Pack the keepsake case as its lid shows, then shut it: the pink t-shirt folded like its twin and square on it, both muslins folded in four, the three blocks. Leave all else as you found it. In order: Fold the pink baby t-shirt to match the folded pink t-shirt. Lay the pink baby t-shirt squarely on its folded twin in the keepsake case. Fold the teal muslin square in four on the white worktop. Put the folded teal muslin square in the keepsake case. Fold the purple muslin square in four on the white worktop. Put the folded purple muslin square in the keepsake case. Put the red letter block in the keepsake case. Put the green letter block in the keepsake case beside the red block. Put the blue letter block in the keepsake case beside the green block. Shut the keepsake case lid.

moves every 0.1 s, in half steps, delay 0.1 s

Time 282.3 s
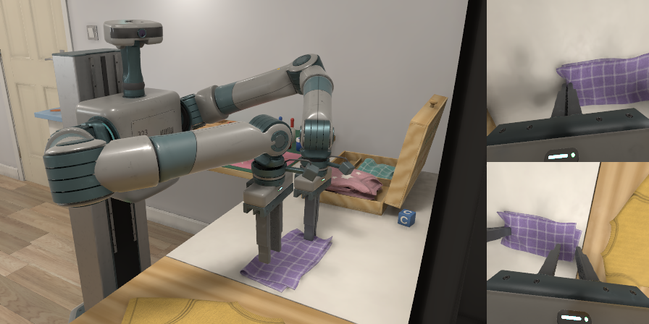C520 R513624447503600504448505415038e433561412 L540637486497600496448495415003e547545571

hold
hold
hold
R504498501500500500497 L500494503496500502500
R507498500500500500496 L501488506493500502500
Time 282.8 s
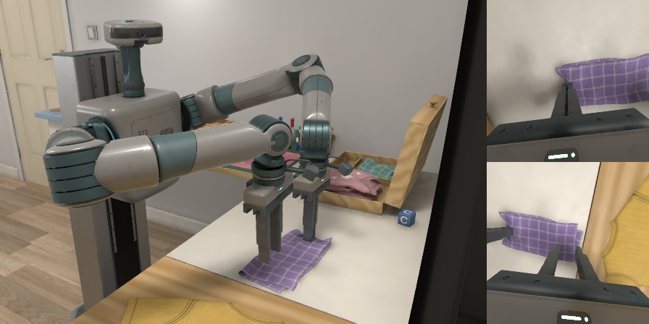C520 R513624447503600504448505415037e433561412 L540637486497600495448495415003e547545571

R514498501 L504484508492500504500
R516498502 L504484511492500504500
R520498503 L506488515492500504500
R525498506 L508492519491500506500
R530498510 L512496524491500506500
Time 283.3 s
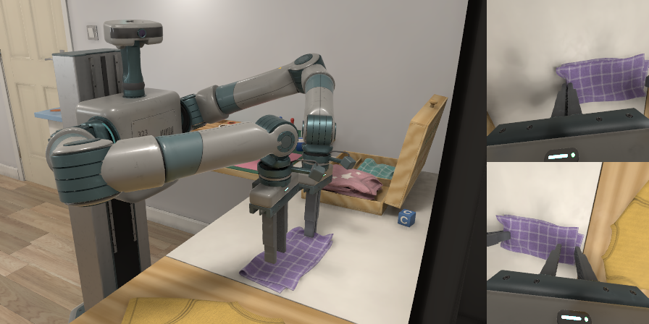C520 R517624447502600504448505415034e436561413 L541635488494599489448488415003e550545578

R535498514500500500497 L516498532491500506500
R538500519 L520498537491500506500
R543500522 L522498544491500506500
R549500524 L527498550491500506500
R554500528 L530498557491500506500
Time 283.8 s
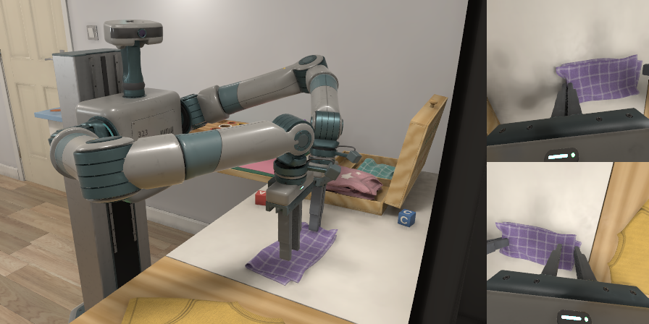C520 R526624450502600505448505415031e445561418 L546635496490598483449480416003e554548591

R559500532 L532498561491500506500
R558500533 L532498561492500507500
R540500523 L524498545
R520500513
hold
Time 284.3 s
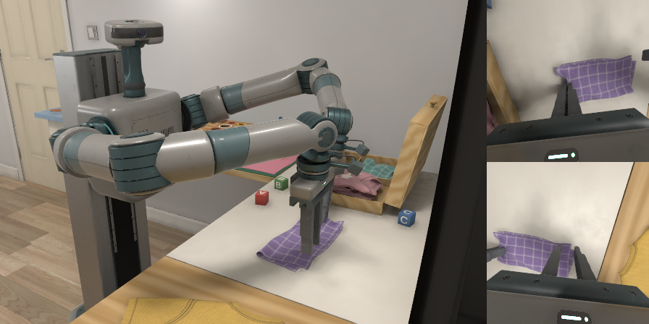C520 R537624456502600504448505415031e455562424 L552635507486597478450474417003e557551605

hold
hold
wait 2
R497514500498500499496 L497498500498500499500
R498528503497500500493e506512502
R496542505e506514502
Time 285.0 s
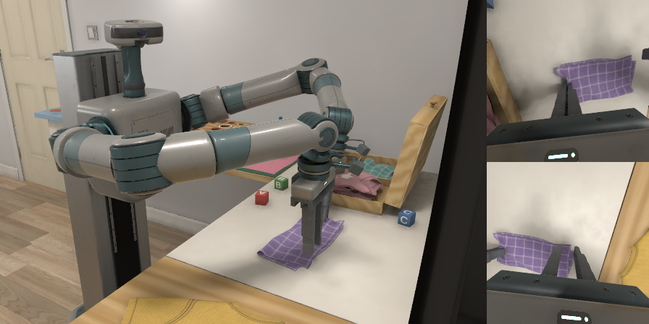C520 R537626456503600504448505415024e455563424 L552634506487597478450474417003e557551605

R498542506e509518504 Le499498494
R498538503
R499532502
R497528500
R499526502500500500494
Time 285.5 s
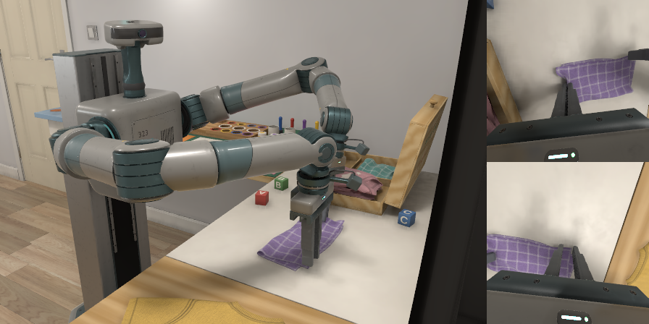C520 R537634456502600503448504415024e455566424 L552634506487597477450474417003e557550605

R499518504
R501508506500500500476
R502502507
R502502507
R502502507
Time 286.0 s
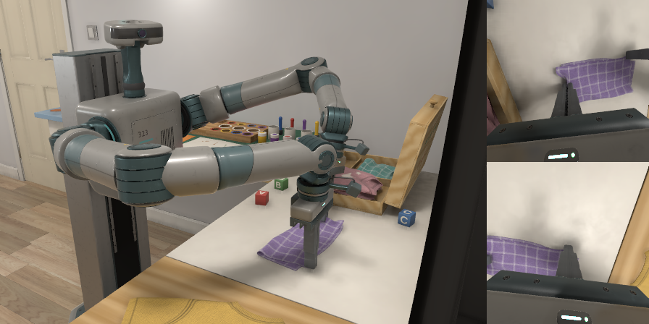C520 R537637457502600503448504415000e456567424 L552634506487597477450474417003e557550605

R501502508
R501502508
R502502507
R501502506
hold
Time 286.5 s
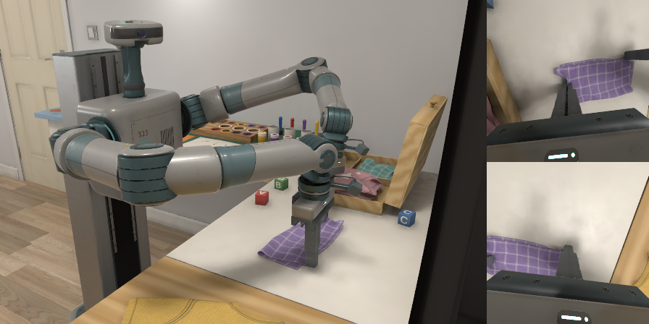C520 R538637458502600503448504415000e457567425 L552635506487597478450474417003e557550605

hold
R499502502
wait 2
R496502499
R494500495
R490500493
R489500492
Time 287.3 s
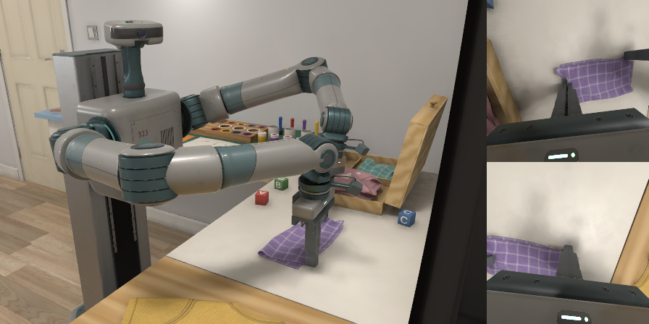C520 R537637458502600503448504415000e457567424 L552635506487597477450474417003e557550605

R487500490
R487500490
R487500490
R487500490
R486500489
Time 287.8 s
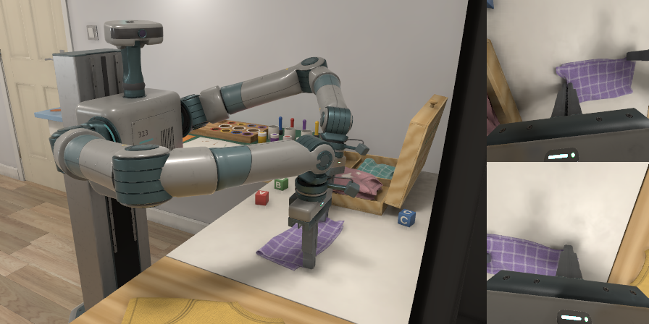C520 R535637456502600504448504415000e454567423 L552634506487597477450474417003e557550605

R486498489
R488492493
R492486497
R496480499
R496476499 L499498502
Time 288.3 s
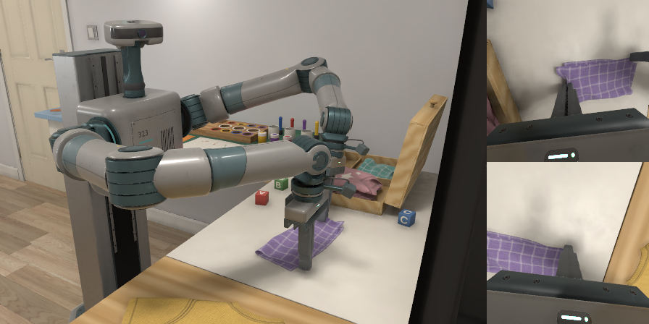C520 R533636455502600504448504415000e452567421 L552635506487597478450474417003e557550605

R489466492
R481454486
R474444481501500498500
R473444480
R481460486
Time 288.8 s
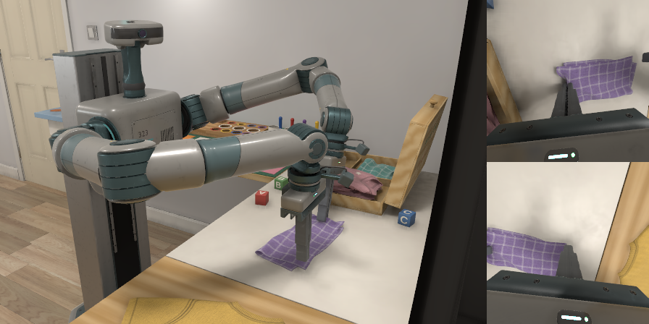C520 R530627452502600504448504415000e448562419 L552634506487597477450474417003e557550605

R490478493
hold
hold
hold
R499498502501500498500
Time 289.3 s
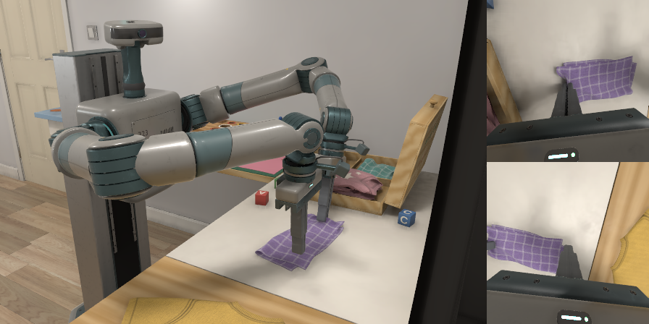C520 R529624451502600504448505415000e447561419 L552635506487597478450474417003e557550605

hold
hold
R499500504500516503500
R501502506499532504500
R502504507499542504500e514492511
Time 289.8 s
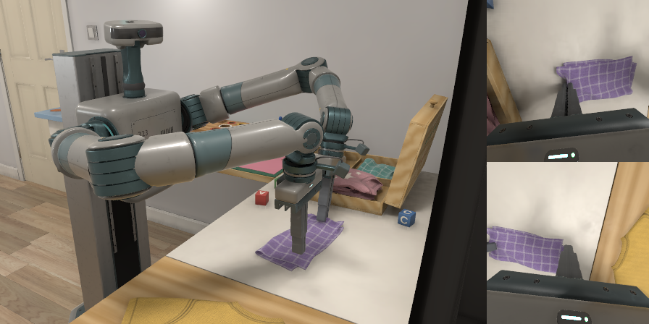C520 R529624451502600504441505419000e447561419 L552635506487597478450474417003e557550605

R502504507498546503500
R502502507498546503500
R502502507499546504515
R504504508499546504500
R504504508499548504519
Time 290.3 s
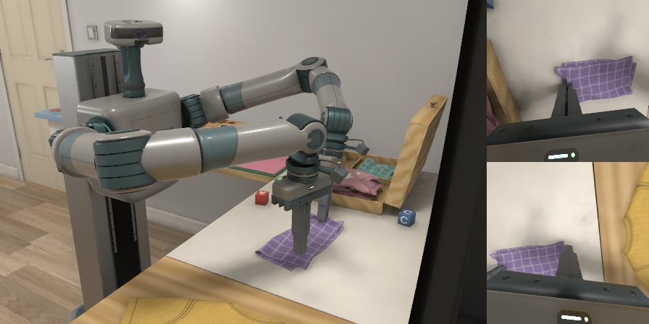C520 R530625452500600503417502444015e449559421 L552635506487597478450474417003e557550605

R504504508499548504500
R502504507499546504504
R502504507499546504500
R504504508499546504503
R504502508498546503500
